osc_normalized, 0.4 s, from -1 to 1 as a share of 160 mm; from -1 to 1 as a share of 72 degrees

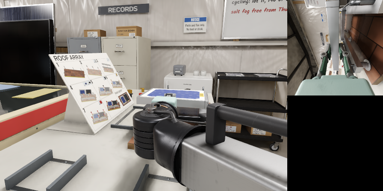R 717 602 1014, 100 10 -1, -1 0 -100, 22. Base. Camera 178 478 1157, 91 35 -22, 36 -93 0

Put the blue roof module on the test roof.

[0.038, -0.023, -0.151, 0.000, 0.000, 0.000, 0.72, 0.000, 0.000, 0.000]
